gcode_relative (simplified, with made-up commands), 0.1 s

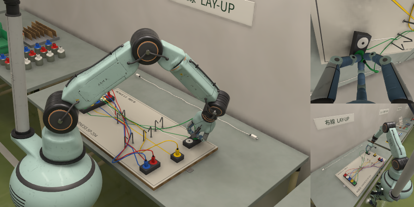R 463 -206 46, 12 50 -86, 24 82 51, 7, tips 0 -11 142, 11 5 145, -11 3 145. Base. Camera -597 -1103 1044, 58 62 -52, 73 -68 -1

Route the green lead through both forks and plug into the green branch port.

G91 G1 X0.0 Y0.0 Z0.0 A0.0 B0.0 C0.0 S0.0
M100 (thumb) 0.0 2.1 -1.0
M100 (index) -1.1 -0.9 -2.0
M100 (middle) 2.0 -1.0 -2.0
